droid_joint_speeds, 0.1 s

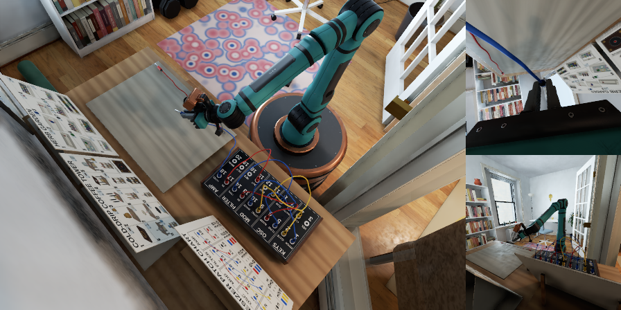R joints 20 -7 124 -71 49 100, 563 -351 154, 21 -83 -52, 97 24 2, 12. Base. Camera 1005 149 1113, -39 -23 -89, -60 79 6

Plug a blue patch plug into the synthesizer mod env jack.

[-0.28, -0.30, -0.12, 0.30, -0.03, -1.53, 1.00, 0.000, 0.000, 0.00]
